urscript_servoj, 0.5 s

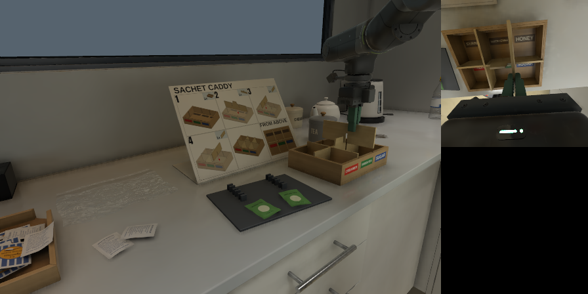R joints 63 42 52 0 86 -34, 271 -572 1020, -1 0 -100, -49 -87 1, 4. Torso joints 385. Base. Camera 286 269 1203, 44 -85 -29, -89 -45 -5
servoj([1.1060, 0.7257, 0.9160, -0.0080, 1.4998, -0.5879])
rq_move(246)
set_torso([0.385])
set_base([0.000, 0.000, 0.0000])

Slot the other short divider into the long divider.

servoj([1.1063, 0.7343, 0.9367, -0.0081, 1.4707, -0.5880])
rq_move(255)
